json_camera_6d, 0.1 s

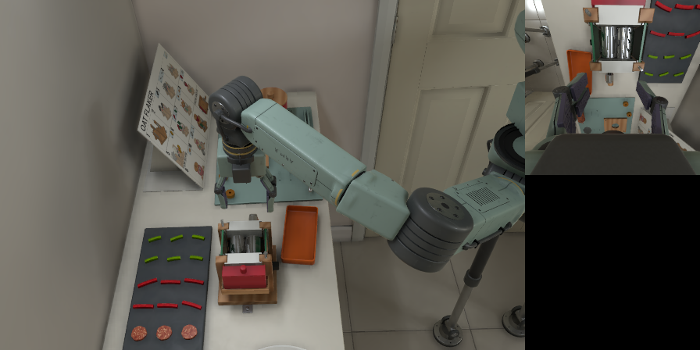R -31 50 1050, 5 69 72, -100 4 3, 79. Camera 1728, -5 -69 -73
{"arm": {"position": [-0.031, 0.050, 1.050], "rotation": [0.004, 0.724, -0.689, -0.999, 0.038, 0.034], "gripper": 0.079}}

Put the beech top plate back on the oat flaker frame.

{"arm": {"position": [-0.027, 0.018, 1.099], "rotation": [0.013, 0.730, -0.684, -0.999, 0.046, 0.030], "gripper": 0.049}}
